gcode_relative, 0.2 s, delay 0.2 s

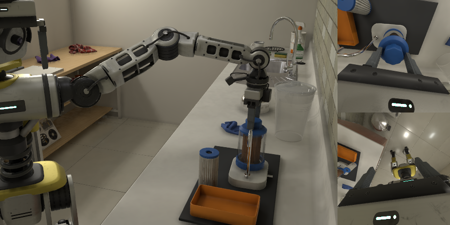R 337 53 477, 0 0 -100, 0 -100 0, 110. L 179 732 197, 0 0 -100, -68 73 0, 61. Base. Camera 1099 90 647, -87 33 -36, 36 93 0

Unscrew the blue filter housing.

T2 G91 G1 X0.0 Y0.0 Z0.0 A0.0 B0.0 C-23.7 S61.4
